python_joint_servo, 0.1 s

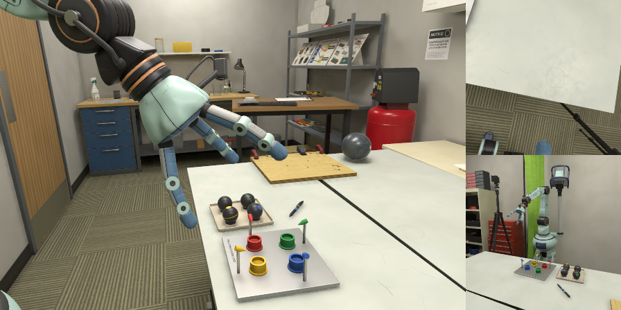R joints 15 -16 126 8 23 83, 421 -102 377, 60 -13 -79, -22 -98 0, 142, tips 0 -82 147, 71 41 147, -71 41 147. Torso joints 230. Base. Camera 342 -483 522, 20 94 -29, 98 -22 -2
arm.servo_j([0.256, -0.288, 2.203, 0.140, 0.399, 1.442])
arm.gripper.move(0.142)
arm.move_thumb(0.000, -0.082, 0.147)
arm.move_index(0.071, 0.041, 0.147)
arm.move_middle(-0.071, 0.041, 0.147)
torso.move(0.230)
base.move(0.000, 0.000, 0.000)

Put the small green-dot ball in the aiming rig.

arm.servo_j([0.248, -0.283, 2.199, 0.122, 0.398, 1.463])
base.move(0.002, 0.002, 0.000)
